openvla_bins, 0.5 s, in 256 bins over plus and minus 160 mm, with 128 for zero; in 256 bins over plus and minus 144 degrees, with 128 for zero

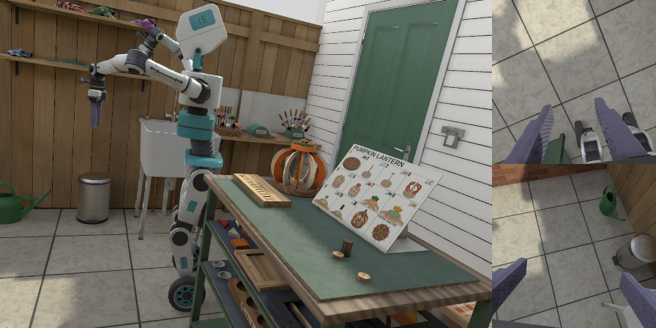R -670 -545 2013, -63 75 20, 2 -24 97, 128. L -737 -196 1685, -16 96 23, -11 -25 96, 57. Base. Camera 459, 16 -96 -24

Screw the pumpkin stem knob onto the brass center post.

128 128 127 128 128 128 255 128 129 128 128 128 128 114 154 129 131
